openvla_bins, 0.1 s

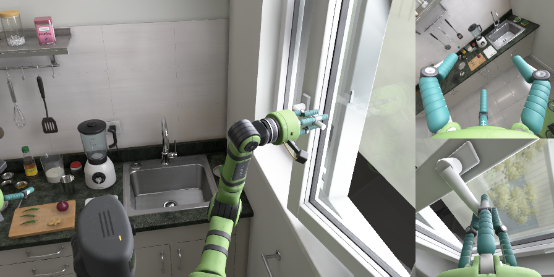R 291 -53 1035, 89 -21 41, 0 -89 -45, 27. L -498 125 987, 7 -12 99, 100 3 -6, 102. Camera 2173, 0 -86 -51

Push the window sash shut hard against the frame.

142 125 133 128 137 135 1 132 125 129 128 128 129 255
